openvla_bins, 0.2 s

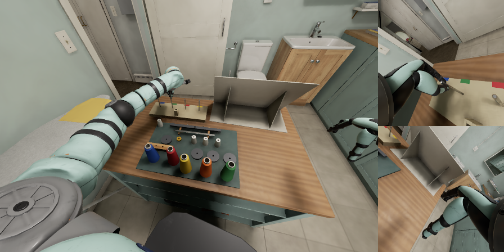R 440 48 364, 5 66 75, 21 -74 64, 81, tips 13 -10 103, 18 89 104, 3 90 105. L -112 -180 762, 2 61 80, 60 63 -49, 0, tips 12 -31 104, 13 -47 106, 5 -37 61. Base. Camera 558, -5 -67 -74

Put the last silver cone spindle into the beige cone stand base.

128 128 128 128 128 128 255 128 128 128 128 128 128 128 128 128 128 129 129 128 128 128 0 128 128 128 128 128 128 128 128 128 128 128 128
